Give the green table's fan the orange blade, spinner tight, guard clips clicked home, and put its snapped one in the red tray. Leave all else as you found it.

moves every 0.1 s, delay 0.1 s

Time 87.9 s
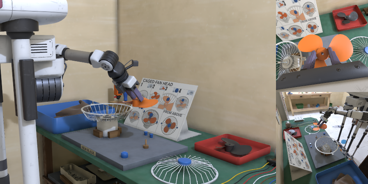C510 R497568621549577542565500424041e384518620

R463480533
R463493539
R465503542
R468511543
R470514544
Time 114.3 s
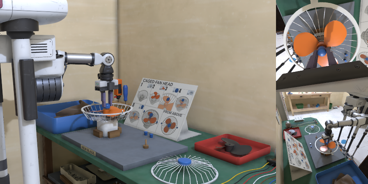C510 R460588667499600499581501559028e382525622

R500500501501557499500
R500500501501557499500
R500500501501557499500
R500500501501557499500
R500500501501557499500
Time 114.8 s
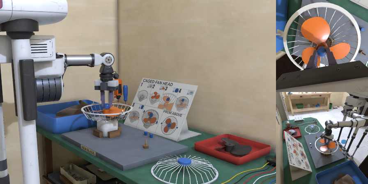C510 R459588667499600500593501462028e382529622

R500500501501557499500e497509500
R501500501501557499500
R501499501501557499500
R501499501501557500500
R501499501501557500500
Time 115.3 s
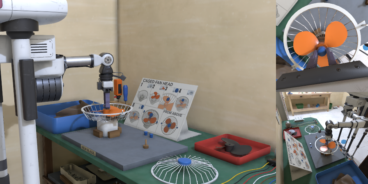C510 R459588667500600500517500401028e381533622

R501499500501557500500
R500499500501557500500e499507500
R500499500501557500500
R500499500501557500500
R500499500501557500500
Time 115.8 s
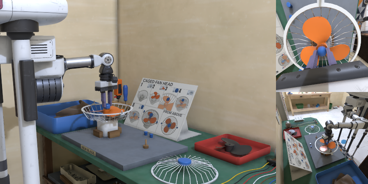C510 R460588667500600500425500434028e381536623

R500500500501557499500
R500500500501557499500
R499500500501557500500
R499500500501557500500
R499500500501553500512
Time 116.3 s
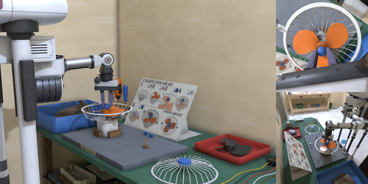C510 R460588667500600500404500529028e381537623

R499499500500534500500
R499499500500513500500
hold
hold
R500501500500500500500
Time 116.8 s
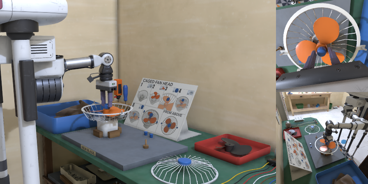C510 R459588667500600499430501571040e381538623

hold
hold
hold
R500500500500477500500
R500500500500454500500e500500500
R500500500499442500500
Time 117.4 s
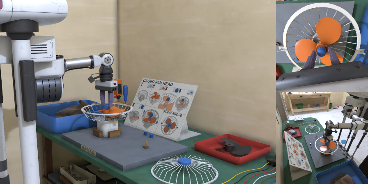C510 R459588667500600500417500556040e381537623

R501500500499442499500
R501499500499442500500
R500500499499441500500
R500500500499441500500
R499500500500442500500
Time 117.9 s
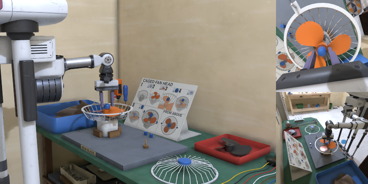C510 R460588667500600500410500456040e381536623

R500500500500442500500
R500500500500442500500e500497500
R500500500499441499500
R500500500499441499500
R500501500499442500500
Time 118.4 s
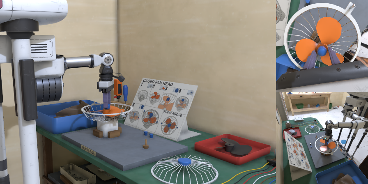C510 R460588667500600500492500400040e381534623

R500500500499442500500
R500500500500442500500
R500499500500441500500
R500500500499441500500
R500500500499442500500
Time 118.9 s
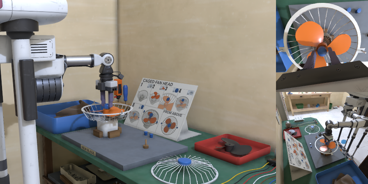C510 R460588667500600500582501443040e381531622

R500500500500442500500e499497499
R500500500500442500500
R500500499499442500500
R500500500499441500500
R500500500500441500500
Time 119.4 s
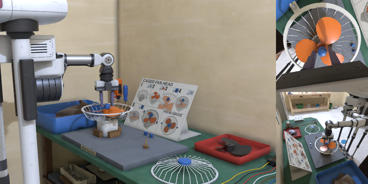C510 R459588667499600500591501542040e382528622

R500500500500442500500
R500500499499442500500
R500500500499445500500
R501500500500465500500
R500500500500486500500
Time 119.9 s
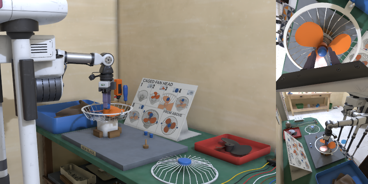C510 R459588667500600500514500599040e382523621

hold
R500500500500500500460
hold
hold
hold
hold
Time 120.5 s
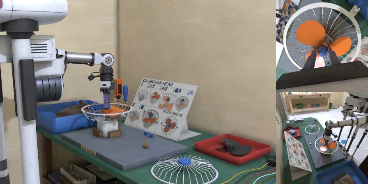C510 R460588667500600500509500600037e382522621

hold
R500500499500504500500
R500500499500523500500
R500500500500544500500
R500500500500556500500
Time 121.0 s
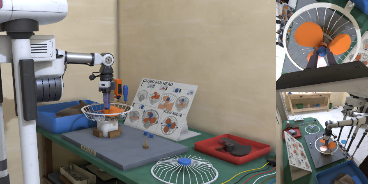C510 R460588668500600500529500596028e382523621

R500500500501559500500
R500500500501559500500
R500500500501559500500e498510501
R499500500501558500500
R499500500501558499500
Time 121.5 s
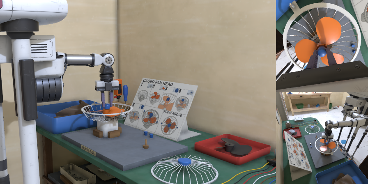C510 R460588667499600500597501523028e382527622

R500500500501558499500
R500500500501559500500
R500500500500559500500
R499500500500558500500e499510501
R499499500501558500500
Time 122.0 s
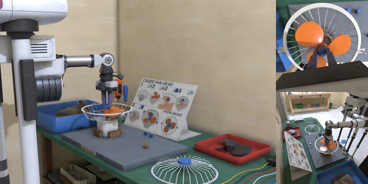C510 R460588667500600500569500428028e381531622

R499499500501559500500
R499499500501559500500
R499499500501558500500
R500499500501558500500
R500499501501558501500
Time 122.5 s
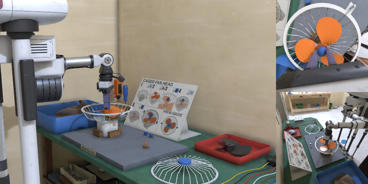C510 R460588667501600500472500404028e381534622

R500499501502559500500
R499499500502559500500
R499499500502558500500
R500500501501558500500e501506501
R500500500501559500500
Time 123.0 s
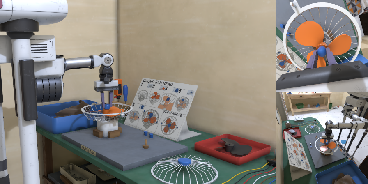C510 R460589667500600500403500475028e381536623

R500499500501559500500
R499499500501558500500
R499499500501554500512
R499499500500536500500
hold
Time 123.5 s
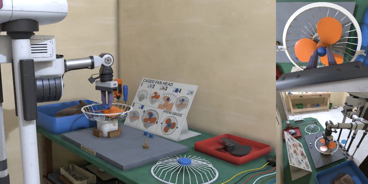C510 R460589667500600500426500568028e381538623

hold
R500500500
hold
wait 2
R500500500500478500500
R500500500500455500500
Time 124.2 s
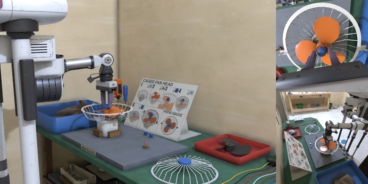C510 R459588667500600499430500571040e381538623

R500500500500444499500e498501499
R500500500500443499500
R500500500499443500500
R500499500499443500500
R500500500499443500500
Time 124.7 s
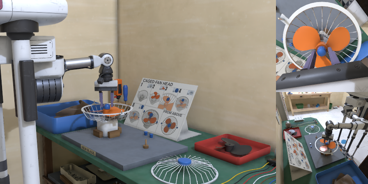C510 R459588667500600500401500489040e381537623

R500500500499443499500
R500500500499443499500
R500500500500443500500
R500500500500444500500
R501500500499444500500
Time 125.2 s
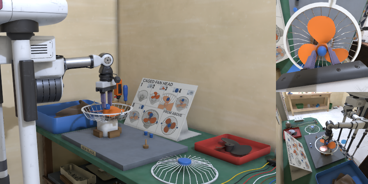C510 R459588667500600500458500409040e381534622

R500500500499443500500e500499500
R500500500499443500500
R500500499500443499500
R500500500500443500500
R500500500499443500500
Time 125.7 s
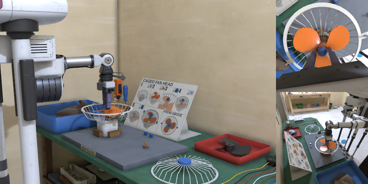C510 R459588667500600500554500416040e381533622

R500500500499443500500
R500501500500443500500
R500500500500443500500
R500500500499444500500
R500500500499444500500
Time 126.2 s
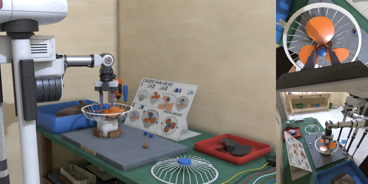C510 R459588667499600500600501502040e381529622

R500500500500443500500
R501500499500443500500
R500500499499443500500
R500500500499443500500e501493499
R500500500500443500500
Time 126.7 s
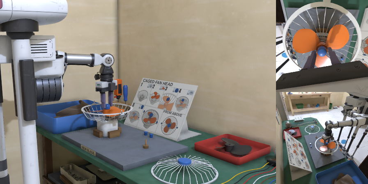C510 R459589667499600500551501586040e382525622

R501500500500447500500
R500500500500466500500
R500500500500486500500
hold
R500500500500500500460
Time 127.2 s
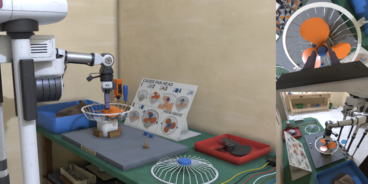C510 R459588667500600500482500598040e383521621

hold
hold
hold
hold
hold
R500500499499504500500
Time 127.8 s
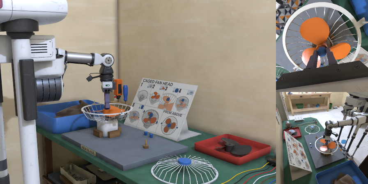C510 R459588668500600500482500598029e383521621

R500500499500523500500
R500500500500543500500
R500500500500554500500e498513502
R500500500500557500500
R500500500500557500500
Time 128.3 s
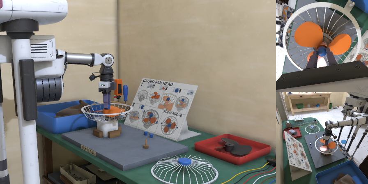C510 R459589667499600500532500595029e382524622

R500500500501556500500
R500500500501556500500
R500500500501557499500
R500500500501557499500
R500500500501556500500
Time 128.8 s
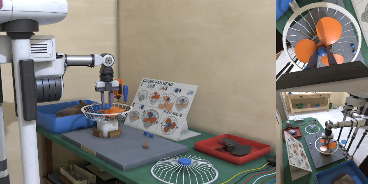C510 R460589667499600500597501523029e382528622

R500500500501556500500
R500500500500557500500e499509501
R500499500500557500500
R500499500501556500500
R500499500501556500500
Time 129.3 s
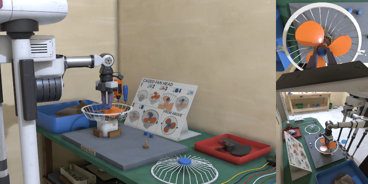C510 R460589667499600500571501430029e381532622

R500499500501557500500
R500499500501557500500
R500499500501556500500
R500499501501556500500e501506501
R500499501501557500500
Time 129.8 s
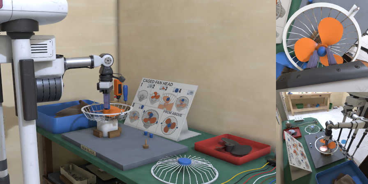C510 R460589667500600500479500402029e381534623

R500499500502557500500
R500499500502557500500
R500499500502556499500
R500499501501556499500
R500499501501557500500
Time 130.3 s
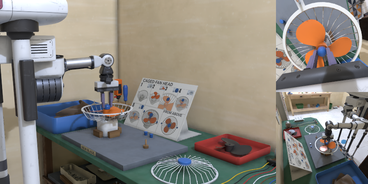C510 R460589667500600500406500466029e381536623

R500499500501553500500
R499499500501534500500
hold
R499499500500503500500
hold
